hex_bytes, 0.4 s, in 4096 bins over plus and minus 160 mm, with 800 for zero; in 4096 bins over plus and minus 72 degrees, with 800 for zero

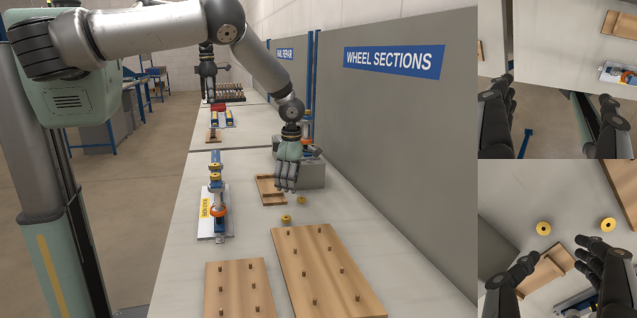R 145 409 865, 0 100 0, -50 0 -87, 54, tips 0 -36 145, 23 35 146, 0 35 146, -23 34 146. L -127 186 1244, 1 100 0, 18 0 -98, 126, tips 0 76 145, 23 -74 147, 0 -74 147, -23 -74 147. Base. Camera 488, -2 35 94, 100 5 0

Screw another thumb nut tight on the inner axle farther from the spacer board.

9536EC8E77FE7FF69691E800800800800800800800800800800800800800800800800800800000800800800800800800800800800800800800800800800
